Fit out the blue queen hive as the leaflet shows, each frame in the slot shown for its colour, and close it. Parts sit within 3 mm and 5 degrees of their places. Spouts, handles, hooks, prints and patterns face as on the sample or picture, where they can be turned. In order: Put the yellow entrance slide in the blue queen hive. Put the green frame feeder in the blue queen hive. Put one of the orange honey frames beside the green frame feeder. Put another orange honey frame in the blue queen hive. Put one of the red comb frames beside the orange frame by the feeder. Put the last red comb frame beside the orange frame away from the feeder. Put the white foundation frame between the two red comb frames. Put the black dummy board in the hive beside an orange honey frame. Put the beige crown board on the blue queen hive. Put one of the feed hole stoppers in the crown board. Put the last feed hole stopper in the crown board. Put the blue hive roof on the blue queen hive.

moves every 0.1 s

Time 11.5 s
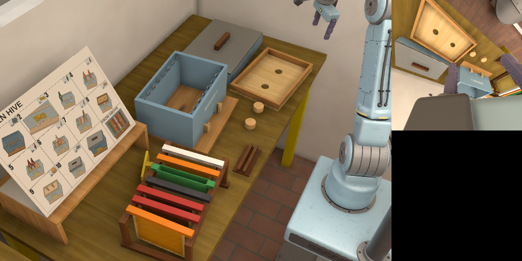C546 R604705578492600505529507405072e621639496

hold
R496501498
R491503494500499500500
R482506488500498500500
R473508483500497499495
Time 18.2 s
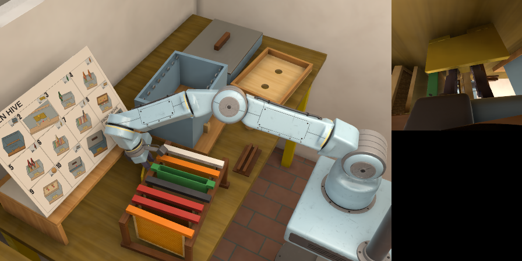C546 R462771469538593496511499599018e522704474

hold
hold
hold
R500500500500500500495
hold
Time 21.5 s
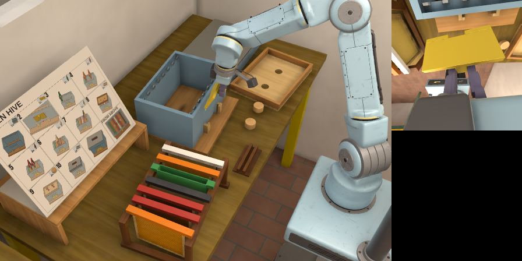C546 R522724509494600507531496595017e596638490

R532519532503504509500
R527528528502504510500
R516538520502503509500
R505545513502503508500
R496549507502503508500
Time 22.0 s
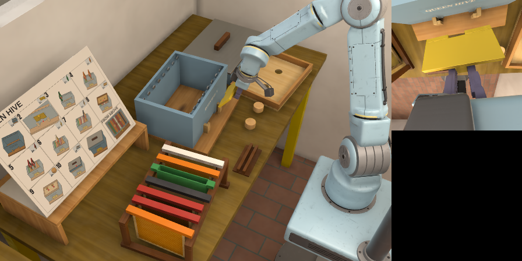C546 R533741522477597511538498593017e603639496

R492548504501503507500
R488540503501502505500
R485529505501501504500
R485515506
R487507506
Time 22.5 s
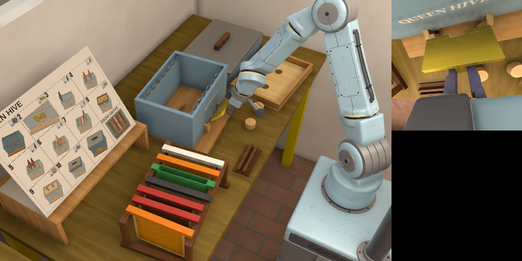C546 R527760525469594513541500591017e589647502

R492502503
hold
hold
hold
R496499502501501500509
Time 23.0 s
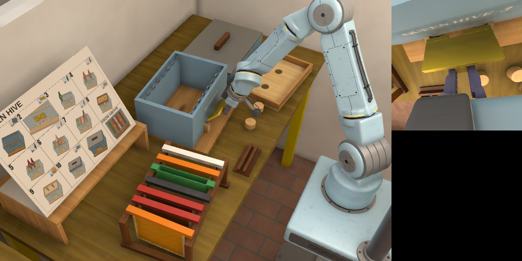C546 R525761526469594514541500591017e587648503

R492497503501501501500
R490492503502500503500
R491487505502500505500
R488485506503500506500
R487486507503500506500
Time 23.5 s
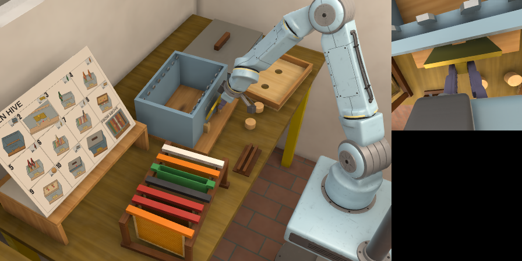C546 R519755528463591518542499591018e587646501

R487489506502500505500
R490494504501500503500
R495497503501500502500
hold
hold
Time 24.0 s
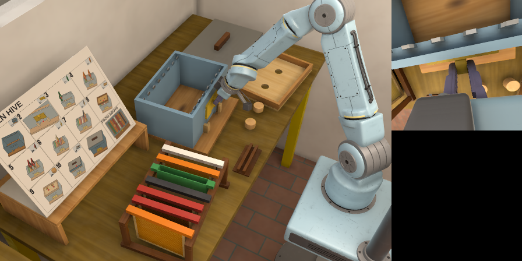C546 R516752530459589519542499591018e587646500

hold
R500501499500500500504
R500503500
R500505500
R500505500
R500505500
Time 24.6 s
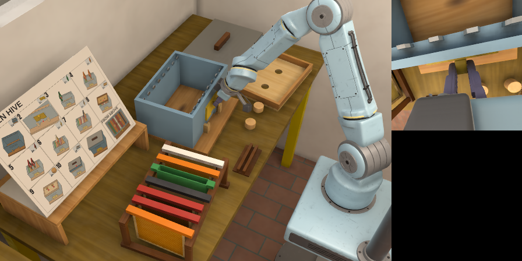C546 R516754530459589519541499591017e585647500

R500506500
R500506500
R500505500
R500505500
R500505499500500499500
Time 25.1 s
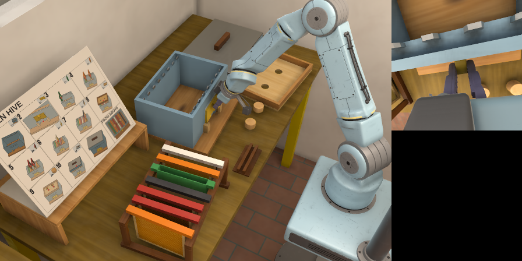C546 R516757530459589519541499591017e582648499

R500506500
R500506500
R500506500
R500506500
R500506500
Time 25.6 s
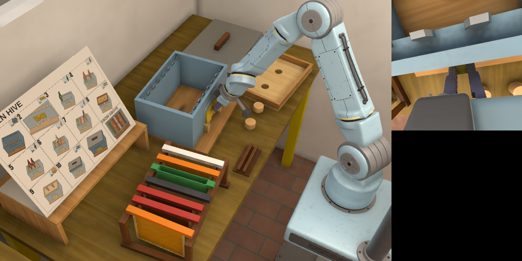C546 R516761530460589519541499591017e579649499

R500506500
R501505500
R500505500
R500505500
R500506500
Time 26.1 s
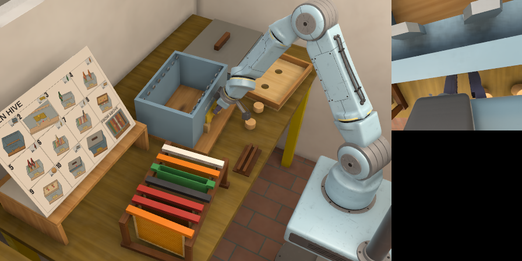C546 R516763530460589519542499591017e576650498

R500506499
R501506500
R500505500
R500503500
hold
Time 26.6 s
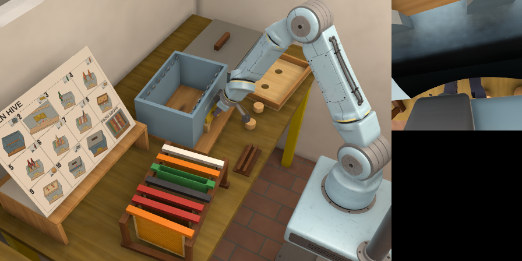C546 R516766530459589519541499591017e573651498

hold
R500502500500500500511
hold
R500501500
hold
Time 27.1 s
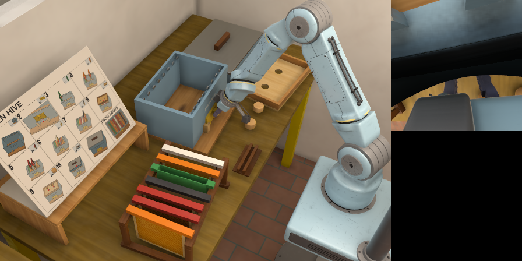C546 R516767530459589519542499591028e572651497

hold
hold
hold
hold
hold
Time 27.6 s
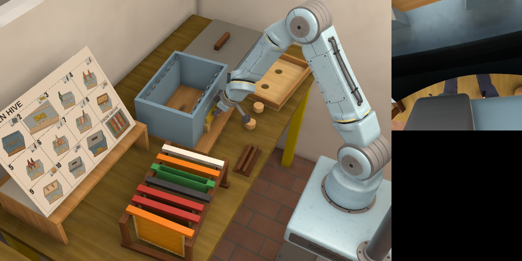C546 R516767530459589519542499591028e572651497

hold
R502495497
R504487494
R509477493
R512471492
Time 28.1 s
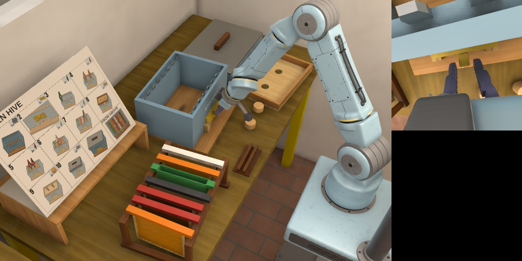C546 R518761527459589519542499591028e578647496

R510470486e534484496
R503472478499500499500e527485492
R494479468499499498500e510488483
R485484459499499498500
R481487454499499498500
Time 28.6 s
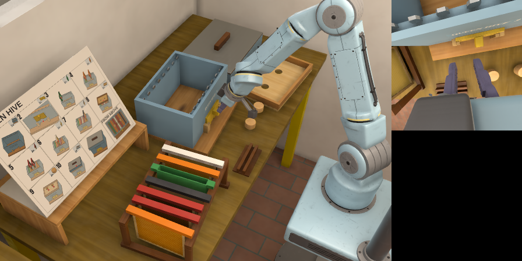C546 R518748513461590518541499591028e587639488

R481488453499499497503
R480488453499499497500
R480488454499499498500
R481488454498499498500
R480487454498499497500e492499488
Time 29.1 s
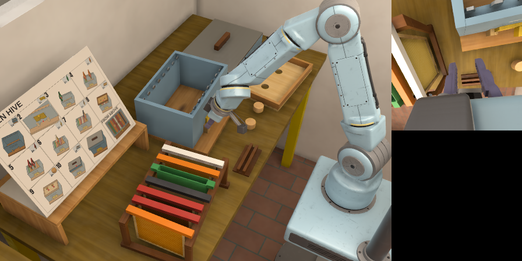C546 R507741487465592516540499592031e582636475

R480488454499499497500e490501489
R480488453499499498500
R480487453499499498500
R481487454499499498500
R481488454499499498500
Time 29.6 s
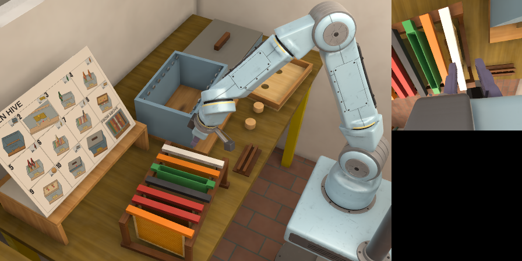C546 R496734462469594514538499592031e576637467

R481488455499499498500
R483490460499499498500
R486491467499499498500
R490494477
R494496486
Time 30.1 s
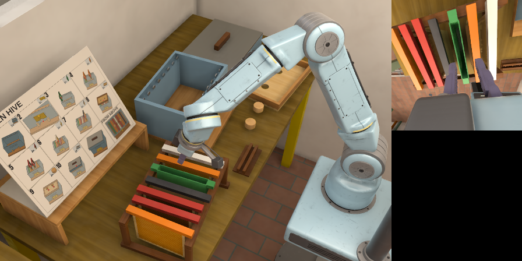C546 R487728442472595512537499593031e568640461

R498498493
hold
hold
hold
R499507500
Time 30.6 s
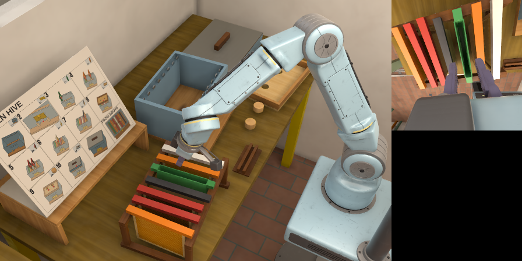C546 R487728440472595512537499593031e567640460

R499515501500499499500e491506506
R498526501
R498533502499499500500
R498537501
R498534502
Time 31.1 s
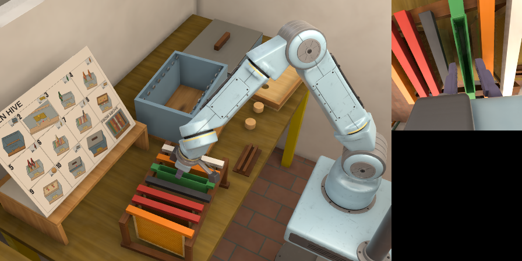C546 R486744441472596511535500594031e560646462

R499526501
R500516501500500500493
R500508502
R501503503
hold
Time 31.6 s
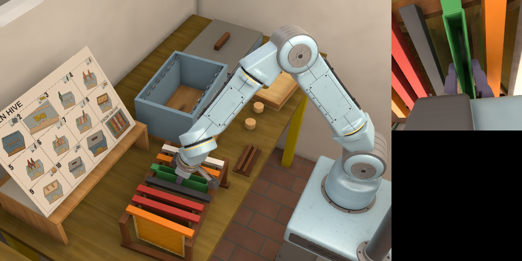C546 R486751442472596510535500594024e555649462

R500499501
R499500500500500500497
R500500500
R500500500500500500496
hold
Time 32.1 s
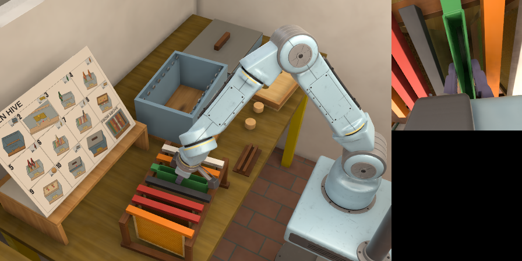C546 R485751442472596510535500594024e556648462

R500500500
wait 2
R499493500
R499485500
R500475501
R499465501
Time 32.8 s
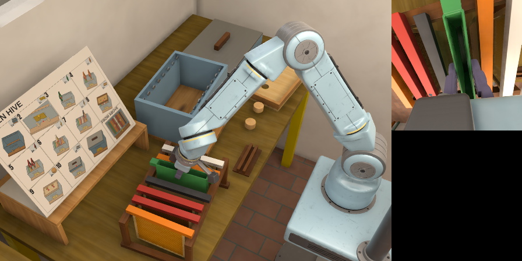C546 R485742442472596510535500594024e559646462

R499456500
R500451500
R500449500e521488501
R500450501e518490501
R499455504
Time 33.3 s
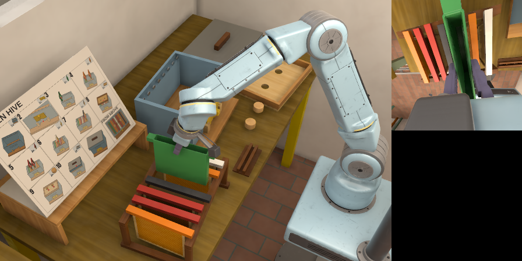C546 R485716443472596511535500594024e570639463

R498460508
R495472519
R493485530500501500500
R492494541
R491499547500501500500
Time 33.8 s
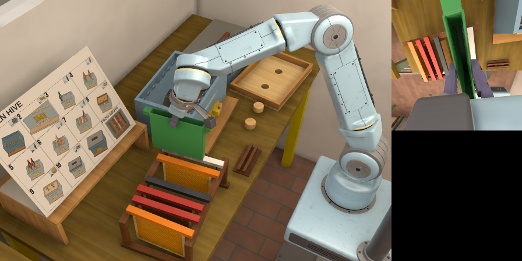C546 R482705458473596511536500593024e574638466

R490501551500502500500
R491502551
R491502550
R490501551500501500500
R490501550500502500500e492512524
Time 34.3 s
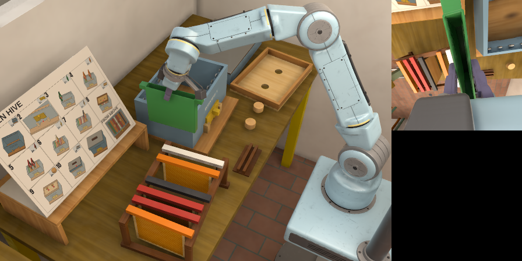C546 R477706486474596511539500592024e571642477

R491501550e492513524
R491501551501501500500e491515523
R491501549501502500500
R492501543
R494501536500501501500
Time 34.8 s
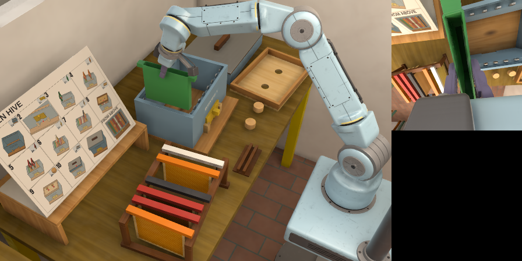C546 R472707512474596512541499591024e566651489

R496501525
R497500516
R498499508
hold
hold
hold
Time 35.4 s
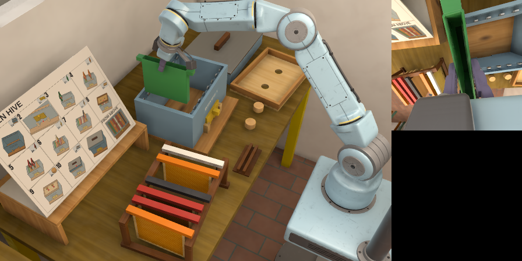C546 R471707518473596513541500591024e564654492

R501505499
R502511498500501500500
R502520498
R502527499
R502533500
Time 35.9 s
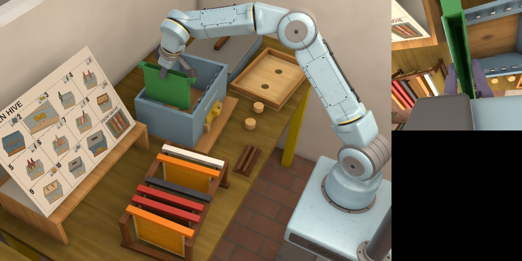C546 R472715517473596513542500591024e564654493

R501537500
R500538499
R500537499
R501533500e494511509
R501528500
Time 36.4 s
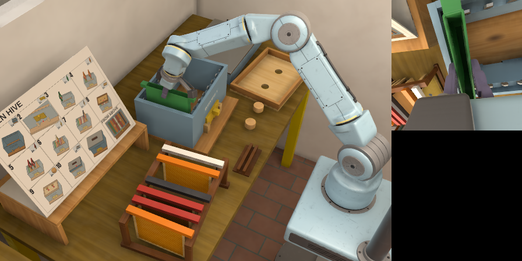C546 R472735517473596513542500591024e561659497

R501520500
R500512499500500499500
R500506500
hold
hold
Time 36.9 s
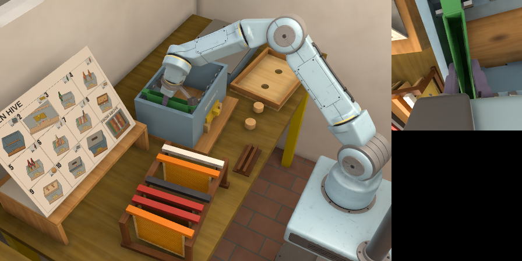C546 R472742517474596512542499591024e559661499

hold
hold
R500502500
R500504500500500501500
R500505500
R500505500
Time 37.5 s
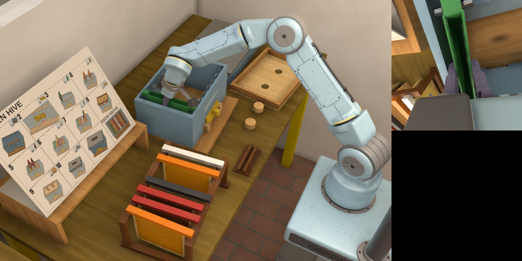C546 R472743517473596512542500591024e559662499

R500506500
R500506500
R500505500
R500505500
R500504500
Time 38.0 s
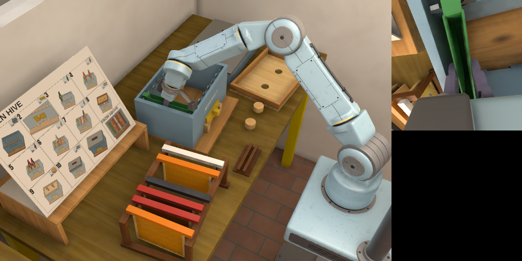C546 R472746517473596512542500591024e558663499

hold
hold
R500500500500500500510
R500500500500500500505
hold
hold
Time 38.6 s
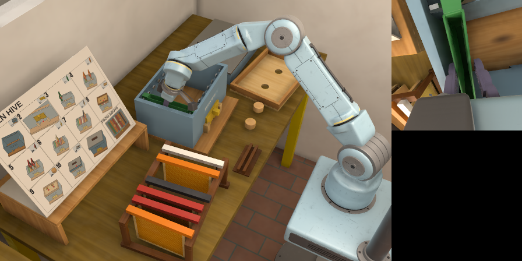C546 R472747517473596513542500591029e558663499

hold
hold
R500494499
R500486499
R500476499
R500471498
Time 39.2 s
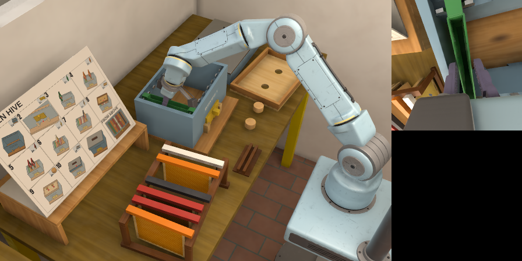C546 R472743517473596513542500591029e560661498

R503473490
R505479481
R508487470500499500500
R511494460
R513497454500499500500e510482481
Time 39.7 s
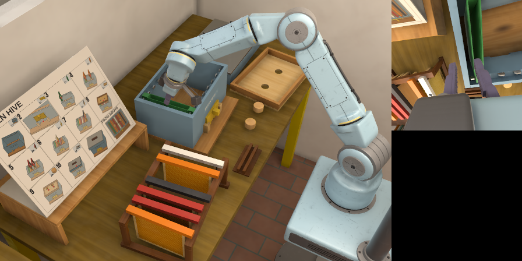C546 R476731504473595512541500591029e564652490

R514497452500498500500
R514497452
R514497451500499500500
R514497452500498500500
R514497453
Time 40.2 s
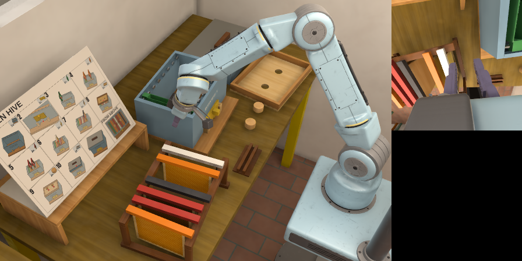C546 R483730480472595512539500592029e569643477

R513498453500499499500
R513498454500498499500
R512498459
R510498467500499500500
R506499476
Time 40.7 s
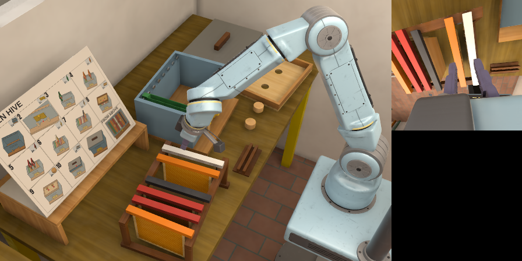C546 R490728455472595512536499593029e572639466

R504499485
R502500493
hold
hold
hold
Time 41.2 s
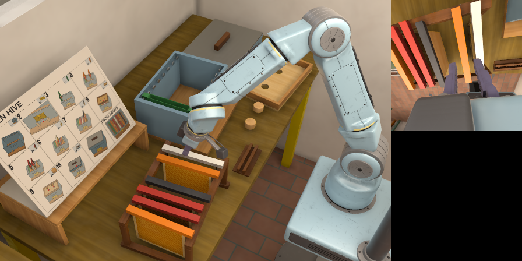C546 R491728450472595511536499593029e572638464

R499506500
R499514500e492506505
R498526501500499500500
R498534502
R497536501
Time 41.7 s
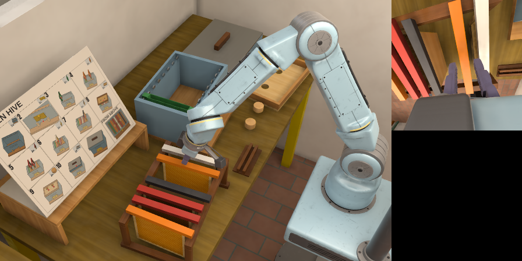C546 R490739451472595511535499593029e566642466

R497533500
R498526501
R499517501499500500492
R500507502
R501502504
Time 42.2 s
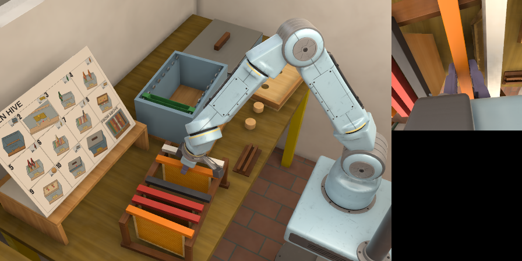C546 R489751452472596510535500594021e559646466

R501500503
R501500502
hold
R500500500501500500495
hold
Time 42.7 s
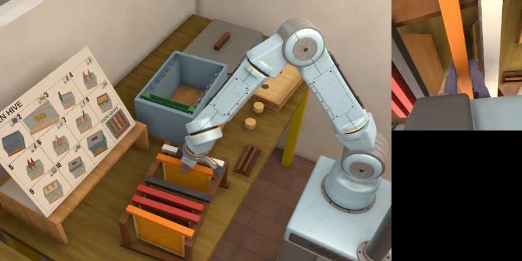C546 R489751452472595511535500594020e560646466

R500500500500500500500
R500500500500500500504
R500500500500500500500
hold
hold
R499493500
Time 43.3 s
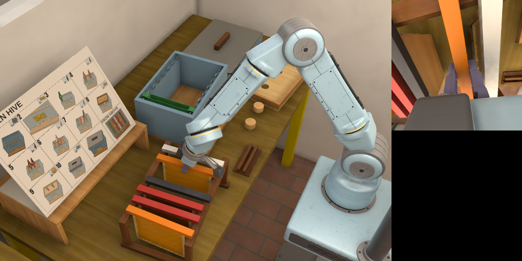C546 R489751452472595511535500594020e560646465

R499485500
R500474500
R500463500
R500454500
R500450500
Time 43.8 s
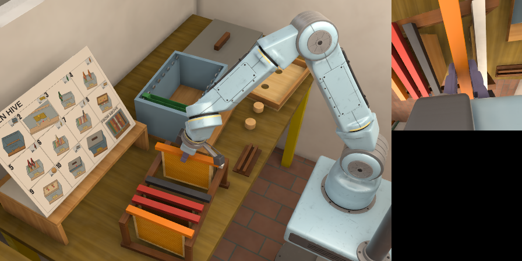C546 R489735452473596511536500593020e568641466

R500449500
R499449501e521489499
R499453503
R499460508
R497470517
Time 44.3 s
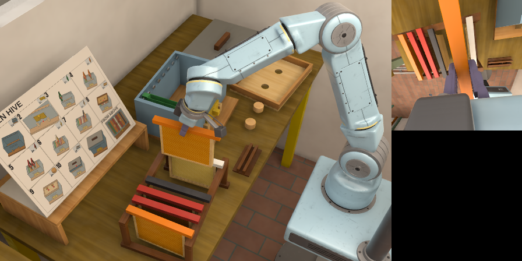C546 R489709454473596511535500594020e579635465

R494481529500501500500
R492492540
R491498547500501501500
R491501550500502501500
R491501551
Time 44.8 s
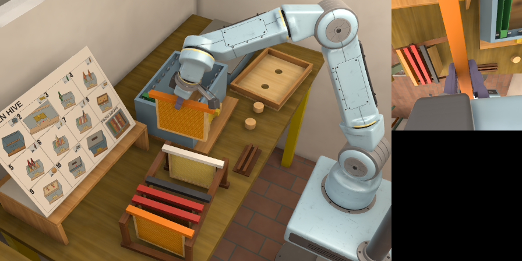C546 R485705476472595511537500593020e578637472

R491500550500501500500
R491500550
R491501550501502500500e491514525
R491500550
R491500550500501500500
